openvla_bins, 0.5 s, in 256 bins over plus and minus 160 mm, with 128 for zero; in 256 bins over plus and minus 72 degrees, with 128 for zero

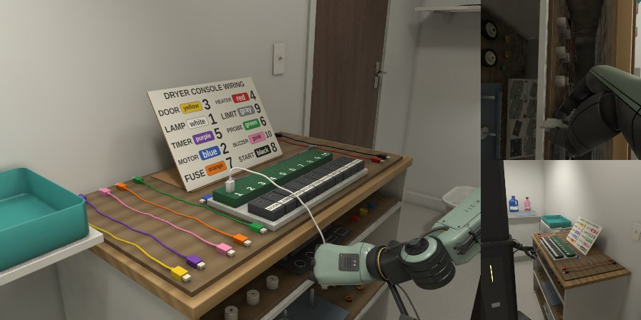R 191 263 881, -1 37 93, -99 -12 3, 2, tips 19 41 148, 21 71 149, 8 52 77, -13 50 69. Base. Camera 1267, 0 -95 -32

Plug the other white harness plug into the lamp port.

143 87 98 122 121 126 0 128 128 128 128 128 128 128 130 128 127 129 127 128 128 128
